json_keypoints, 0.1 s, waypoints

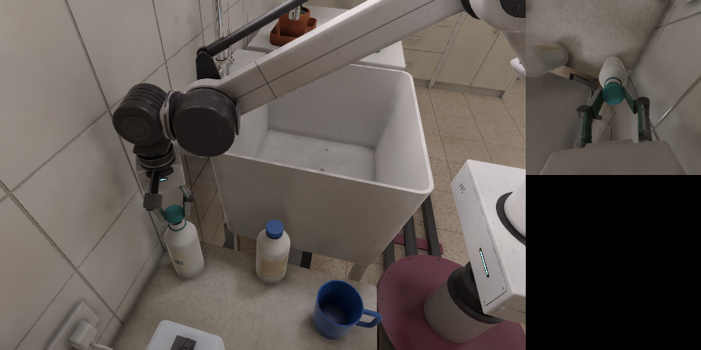R 814 191 223, 0 0 -100, 84 54 0, 38. Camera 538 527 735, 17 -69 -70, -97 -26 3
{"arm": {"points": [813.8, 191.4, 342.7, 789.4, 175.3, 222.7, 838.4, 206.8, 222.6]}}

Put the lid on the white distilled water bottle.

{"arm": {"points": [813.8, 191.4, 332.7, 796.8, 180.2, 212.7, 830.9, 201.9, 212.6]}}
